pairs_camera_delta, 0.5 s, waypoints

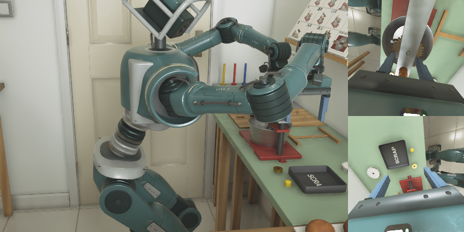R 376 3 1148, -1 94 34, -99 3 -12, 92. L 350 -19 1401, -2 95 33, 99 -3 13, 56. Base. Camera 579, 1 -94 -33

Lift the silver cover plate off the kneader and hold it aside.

L: position x=+0 y=+0 z=+0 rotation rx=-0.1 ry=+0.0 rz=-0.1 grip=-40 | base forward=+0 left=+0 turn_left=+0.0
